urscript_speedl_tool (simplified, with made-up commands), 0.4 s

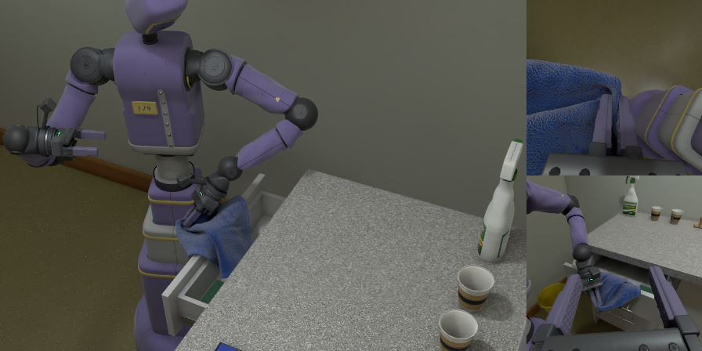R -412 951 1314, 100 7 -3, -2 -15 -99, 68. L -239 1237 1360, -65 69 -30, -35 8 93, 5. Camera 2084, -2 63 78, 100 4 0

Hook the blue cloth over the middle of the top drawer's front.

right: speedl(in_tool([0.000, 0.000, 0.000, 0.00, 0.00, 0.00]), a=5)
right: rq_move(0)
left: speedl(in_tool([-0.009, 0.001, 0.007, -0.01, -0.01, 0.03]), a=5)
left: rq_move(255)
